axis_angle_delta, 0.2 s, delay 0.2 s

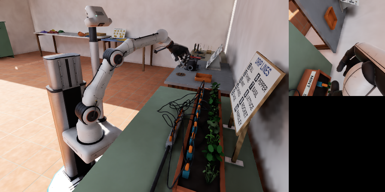R 265 727 1076, 64 2 -77, -5 100 -2, 16, tips 24 40 155, 25 93 156, 9 62 105, -14 57 94, -30 55 84. Base. Camera 882 -432 1420, -60 68 -43, 74 67 3

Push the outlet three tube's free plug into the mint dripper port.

done
